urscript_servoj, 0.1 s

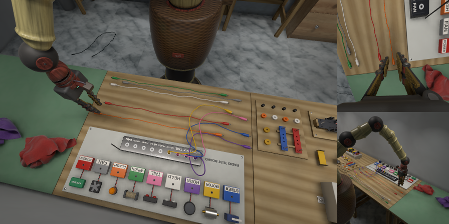R joints 31 46 6 93 9 37 58, 581 -296 99, 1 10 -99, 99 -10 0, 24. Torso joints 285. Base. Camera 817 70 680, -41 -9 -91, -18 98 -1
servoj([0.5363, 0.8048, 0.1039, 1.6299, 0.1545, 0.6509, 1.0137])
rq_move(209)
set_torso([0.285])
set_base([0.000, 0.000, 0.0000])

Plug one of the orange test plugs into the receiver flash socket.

servoj([0.5590, 0.8480, 0.1105, 1.5867, 0.0260, 0.6037, 1.0251])
set_base([0.000, 0.000, -0.0001])
